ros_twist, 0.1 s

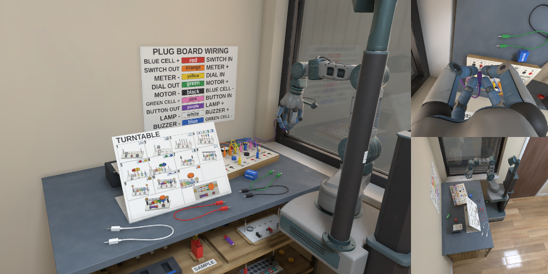R 468 -139 216, 19 2 -98, 44 89 10, 16, tips 0 -18 158, 18 0 158, 0 18 158, -17 0 157. Base. Camera -468 866 610, 81 -49 -33, -51 -86 2

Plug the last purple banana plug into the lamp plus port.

twist: {linear: {x: 0.091, y: 0.045, z: -0.204}, angular: {x: 0.33, y: -0.91, z: 0.20}}
gripper: {position: 0.002}
thumb: {thumb_x: 0.000, thumb_y: 0.000, thumb_z: 0.000}
index: {index_x: 0.000, index_y: 0.000, index_z: 0.000}
middle: {middle_x: 0.000, middle_y: 0.000, middle_z: 0.000}
ring: {ring_x: 0.000, ring_y: 0.000, ring_z: 0.000}
cmd_vel: {linear: {x: 0.000, y: 0.000}, angular: {z: 0.00}}
